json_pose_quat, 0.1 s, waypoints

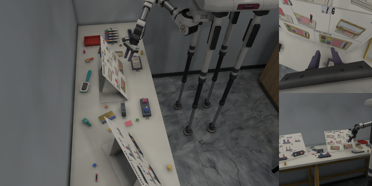R 686 74 136, 38 24 -89, 53 -85 -1, 36. Base. Camera 740 1465 1271, -7 -67 -74, -100 9 1
{"arm": {"position": [0.686, 0.074, 0.136], "rotation": [0.068, -0.936, -0.266, -0.222], "gripper": 0.036}, "base": [0.000, 0.000, 0.000]}

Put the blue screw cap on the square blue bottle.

{"arm": {"position": [0.686, 0.075, 0.136], "rotation": [0.067, -0.936, -0.262, -0.225]}, "base": [0.027, -0.051, -0.001]}
